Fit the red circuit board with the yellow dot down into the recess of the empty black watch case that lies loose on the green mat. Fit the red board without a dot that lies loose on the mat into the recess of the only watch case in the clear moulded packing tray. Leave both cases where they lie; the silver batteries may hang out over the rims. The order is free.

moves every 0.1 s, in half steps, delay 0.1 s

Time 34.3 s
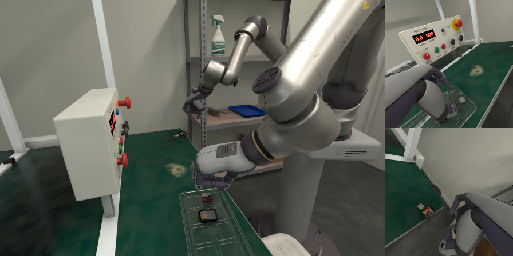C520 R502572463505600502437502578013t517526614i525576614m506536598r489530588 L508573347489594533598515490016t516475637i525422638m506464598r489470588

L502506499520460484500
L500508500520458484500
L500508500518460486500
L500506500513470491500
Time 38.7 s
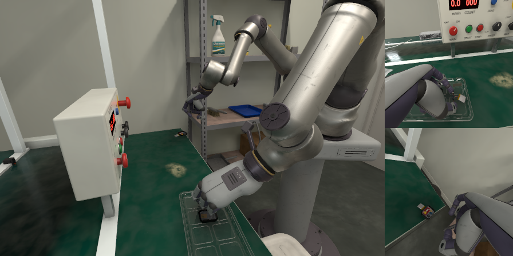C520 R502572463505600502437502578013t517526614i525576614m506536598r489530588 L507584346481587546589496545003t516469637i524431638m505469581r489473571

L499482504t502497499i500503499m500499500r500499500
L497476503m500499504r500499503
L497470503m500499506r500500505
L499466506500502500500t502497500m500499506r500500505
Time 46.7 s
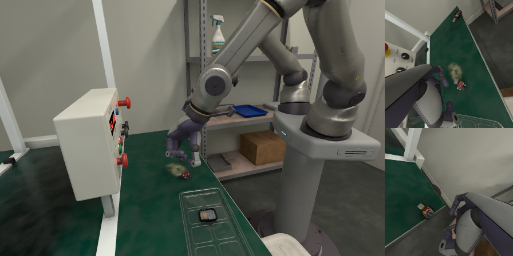C520 R502572463505600502437502578013t517526614i525576614m505536598r489530588 L492575369491594467563479425015t517474614i526423614m506463598r489469588

L497502503506528501500
L499504498506530501500
L496506499506536501500
L496506501505542503500
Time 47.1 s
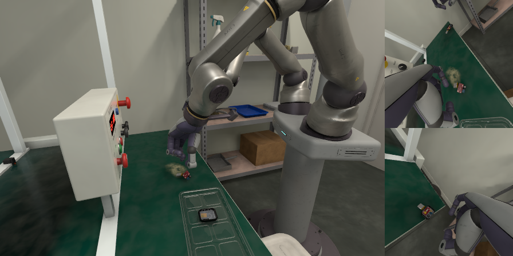C520 R502572463505600502437502578013t517526614i525576614m506536598r489530588 L491576370483595474544483412015t517474614i526423614m505463598r489469588

L496506501507544506500
L498508500508546508500
L498508500508546508500
L498508500508546508500
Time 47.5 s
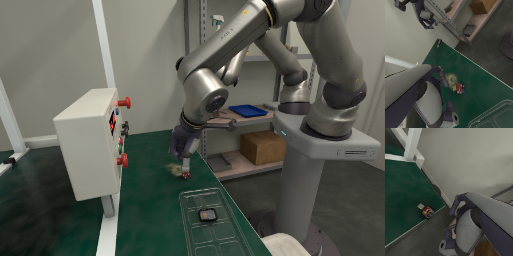C520 R502572463505600502437502578013t517526614i525576614m505536598r489530588 L490577371472595485517489402015t517474614i526423614m506463598r489469588

L496508499510546509500
L496510499512544509500
L498512501512546509500
L500512500512544509500
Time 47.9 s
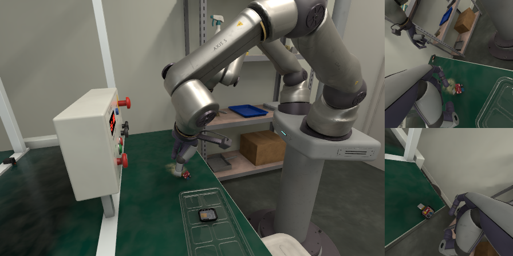C520 R502572463505600502437502578013t517526614i525576614m505536598r489530588 L489578372463593503484497401015t517474614i526423614m505463598r489469588

L498510500511536507500
L498506500509524504500
L500504500506512501500
L500502500502504500500
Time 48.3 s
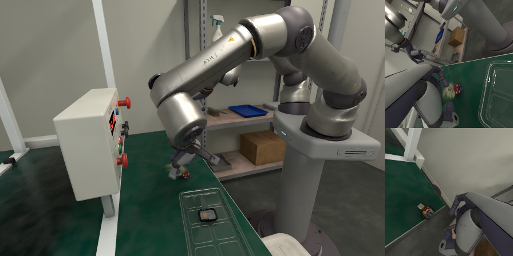C520 R502572463505600502437502578013t517526614i525576614m505536598r489530588 L489580372462590520460503408015t517474614i526423614m505463598r489469588

hold
hold
hold
L504506509499502494500
L508512516499502487500
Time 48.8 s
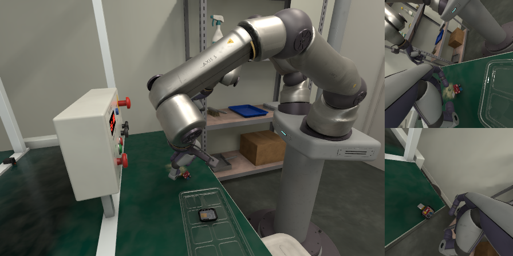C520 R502572463505600502437502578013t517526614i525576614m506536598r489530588 L489580372462590520460503408015t517474614i526423614m505463598r489469588

L510514519497502485500
L510516517499502485500
L505522514
L501526504
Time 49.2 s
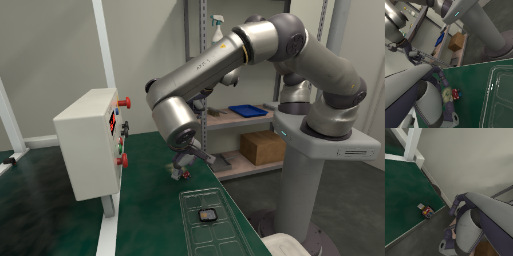C520 R502572464505600502437502578013t517526614i525576614m505536598r489530588 L491583376471594520459507409015t517474614i526423614m505463598r489469588

L500522500
L500514500
L500506500
hold
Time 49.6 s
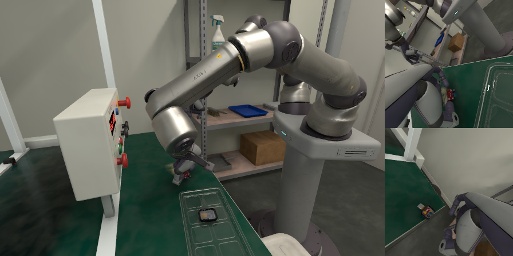C520 R502572463505600502437502578013t517526614i525576614m505536598r489530588 L491587377472594520459507409015t517474614i526423614m506463598r489469588

L500502500
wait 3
Lt500496498i500505500
L500500498
Lt500496499i500505500
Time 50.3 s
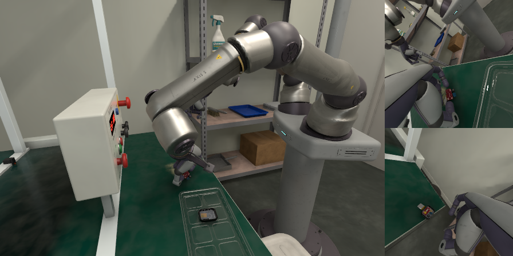C520 R502572463505600502437502578013t517526614i525576614m506536598r489530588 L491588377472594520459507409014t517474614i525424614m506463598r489469588

Lt500496500i500505500
Li500505500
Lt500497500i500505500
Lt500501500i500500501
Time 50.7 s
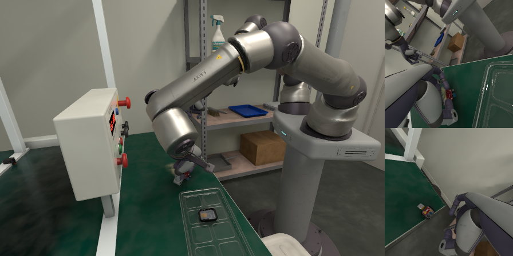C520 R502572463505600502437502578013t517526614i525576614m505536598r489530588 L491588376472594520459507409005t517469613i525431614m506463598r489469588

Lt500500499i500502499m500501499r500501499
Lt500498498i500503497m500502495r500502495
Lt500497499i500504498
Lm500502495r500501495
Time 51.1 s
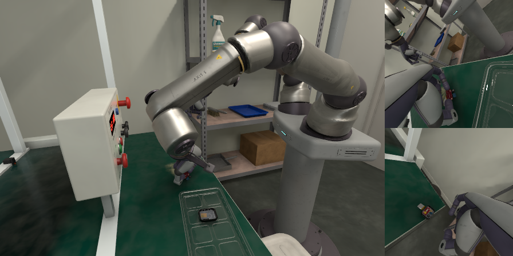C520 R502572463505600502437502578013t517526614i525576614m505536598r489530588 L491588376472594520459507409005t517469613i525431614m505465595r489470585

Lm500502495r500501495
Lm500502495r500501495
Lm500502495r500501495
Lm500501495r500501495
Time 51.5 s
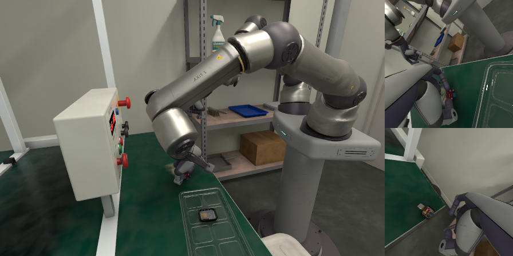C520 R502572463505600502437502578013t517526614i525576614m505536598r489530588 L491588376472594520459507409003t517468613i525431615m506467590r489471580

L500498500m500501495r500500495
L500492500
L500486500498498500500m500500496r500499497
L500482500498496500500
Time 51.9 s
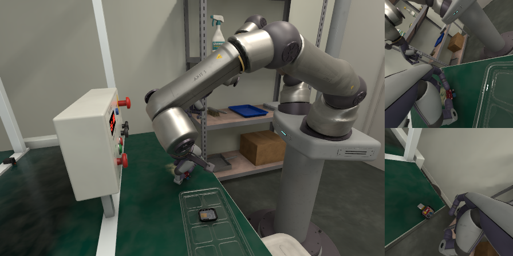C520 R502572463505600502437502578013t517526614i525576614m506536598r489530588 L491587376472594520459507409002t517468613i525431615m506468584r489472574

L500474500500488500500
L498466500500474500500
L497462497498462501500
L494464499498456501500
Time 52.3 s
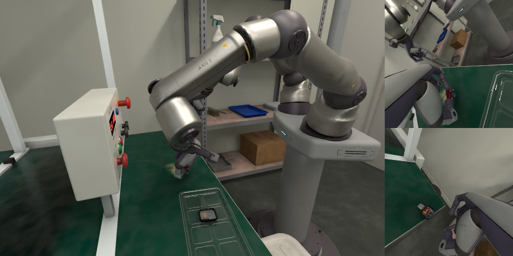C520 R502572463505600502437502578013t517526614i525576614m506536598r489530588 L491581376470594515472506404003t517468613i525431615m505468582r489471572

L486472497498454501500
L475484494498454501500
L473500493498456501500
L476516496498458501500
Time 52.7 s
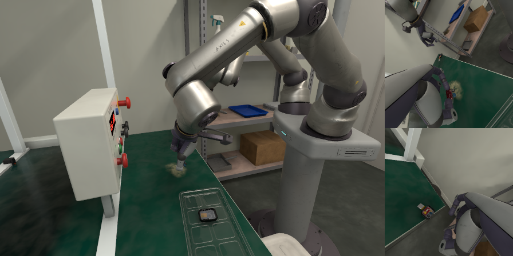C520 R502572463505600502437502578013t517526614i525576614m506536598r489530588 L488576375466594503501504400003t517468613i525431615m505468582r489471572

L484522496498468501500
L492520498500482500500
L504516499500492498500
L514518501499498494500
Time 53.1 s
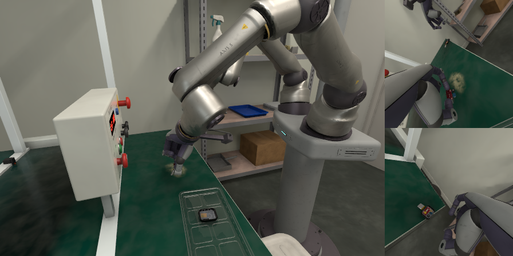C520 R502572463505600502437502578013t517526614i525576614m505536598r489530588 L484580374467594495525503403003t517468613i525431615m506468582r489471572

L516516504501500488500
L516512504505500479500
L514508503505500472500
L512508503506500468500
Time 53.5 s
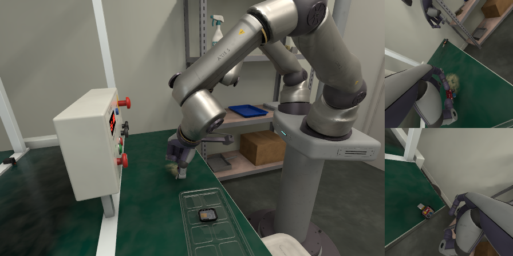C520 R502572463505600502437502578013t517526614i525576614m505536598r489530588 L488583374479598496527502404003t517468613i525431615m505468582r489471572

L512508503506500466500
L512510503506500466500
L512512503506500466500
L510512502506500465500
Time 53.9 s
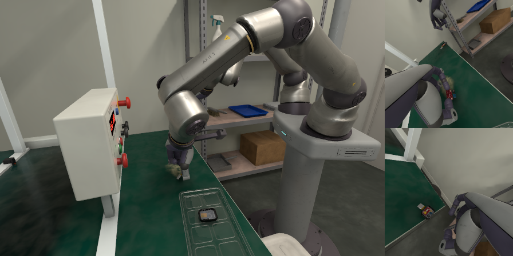C520 R502572463505600502437502578013t517526614i525576614m506536598r489530588 L492585375503600500527500404003t517468613i525431615m505468582r489471572

L510512500504500466500
L508518502503500470500
L506520501503500480500
L502520500502500490500
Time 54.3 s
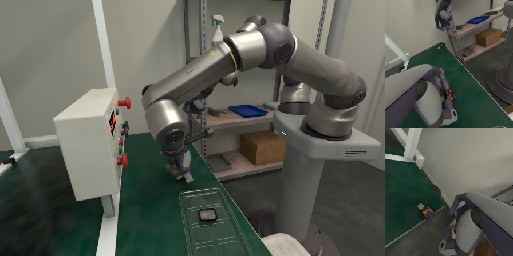C520 R502572463505600502437502578013t517526614i525576614m506536598r489530588 L494588376526597504526497404003t517468613i525431615m506468582r489471572

L500516500
L500512500
L500506500
hold
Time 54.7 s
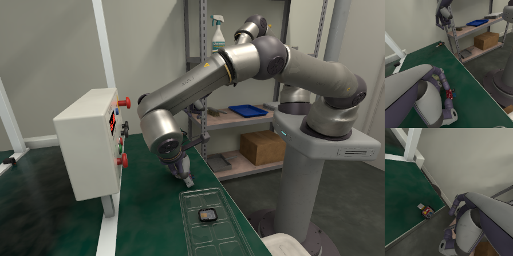C520 R502572464505600502437502578013t517526614i525576614m505536598r489530588 L495591376528596505526497403003t517468613i525431615m505468582r489471572

hold
hold
L500498500
L500492500
L500484500
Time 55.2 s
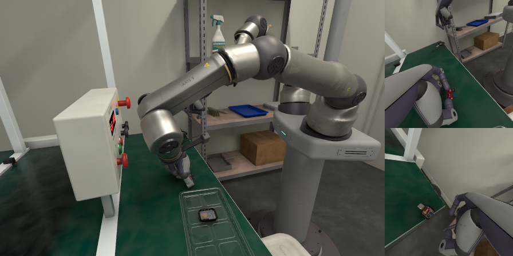C520 R502572463505600502437502578013t517526614i525576614m505536598r489530588 L495591376528596504526497403003t517468613i525431615m505468582r489471572

L498474500500498500500
L500456498500492500500
L502444492500484500500
L507450473500472500500
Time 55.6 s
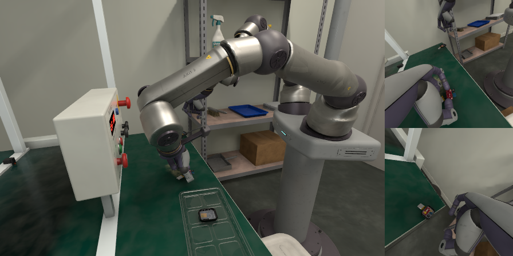C520 R502572463505600502437502578013t517526614i525576614m505536598r489530588 L495585376528596505528497404003t517468613i525431615m505468582r489471572

L512466451500458498500
L516482440500452498500
L516496440500452498500
L516500440500452498500
